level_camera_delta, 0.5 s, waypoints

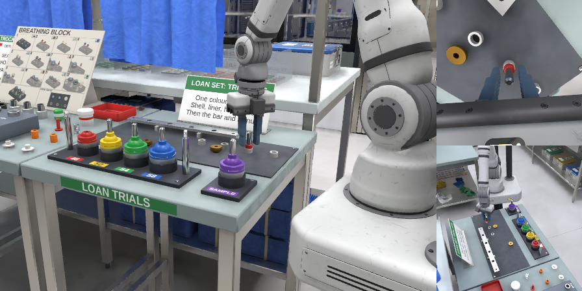R 83 326 1007, 0 100 1, 92 0 38, 28. Camera 359, 1 32 95, 100 -2 0

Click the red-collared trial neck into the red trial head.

R500500500500500500479
